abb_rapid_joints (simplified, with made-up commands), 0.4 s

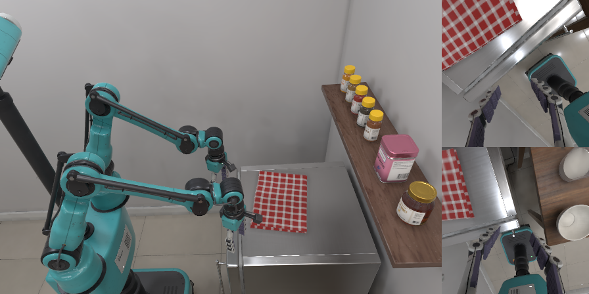R joints -9 30 118 0 90 36, 594 -94 1013, 0 0 -100, -47 -88 0, 68. L joints 2 22 128 0 90 -30, 524 195 990, 0 0 -100, -47 -88 0, 68. Torso joints 172. Camera 648 -742 2005, -8 76 -65, 100 3 -9
T_ROB_R: MoveAbsJ [-8.6,30.2,118.1,-0.2,89.8,36.5], v10, fine, tool0;
T_ROB_R: g_MoveTo 68.1;
T_ROB_L: MoveAbsJ [1.9,22.1,127.6,-0.1,90.0,-29.9], v10, fine, tool0;
T_ROB_L: g_MoveTo 68.1;
Set_torso [172.3];

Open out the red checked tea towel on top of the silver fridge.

T_ROB_R: MoveAbsJ [-9.0,33.2,121.2,-0.2,89.9,51.4], v60, fine, tool0;
T_ROB_R: g_MoveTo 52.1;
T_ROB_L: MoveAbsJ [-3.7,37.2,127.0,0.1,89.7,-38.5], v300, fine, tool0;
T_ROB_L: g_MoveTo 52.2;
